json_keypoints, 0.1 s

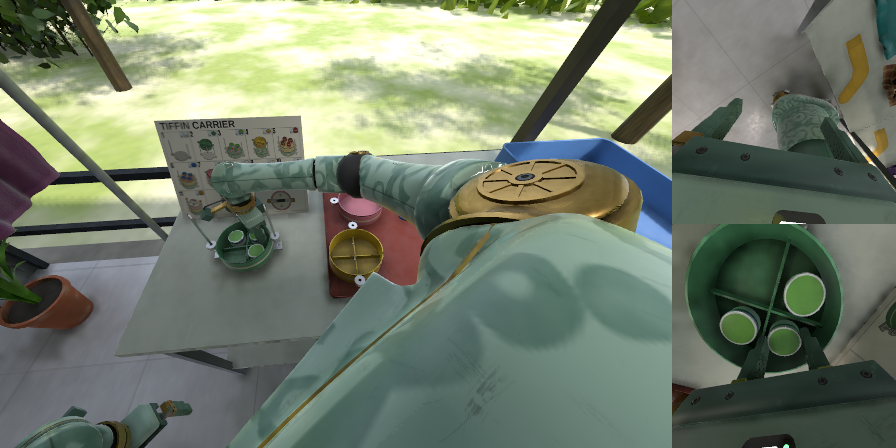R 546 -203 843, 0 0 -100, 99 -14 0, 44. L 343 218 769, 0 0 -100, 0 -100 0, 110. Base. Head -50 52. Camera 109 -58 1385, 40 -47 -78, -76 -65 0
{"right": {"points": [545.1, -203.7, 963.3, 513.9, -198.9, 843.1, 577.3, -207.7, 843.4]}, "left": {"points": [343.0, 217.7, 889.2, 342.9, 152.8, 769.1, 342.9, 282.8, 769.2]}, "base": [0.0, 0.0, 0.000], "head": [-0.866, 0.899]}

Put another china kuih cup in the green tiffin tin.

{"right": {"points": [545.3, -203.6, 962.9, 506.7, -198.1, 842.8, 584.9, -208.4, 843.1]}}
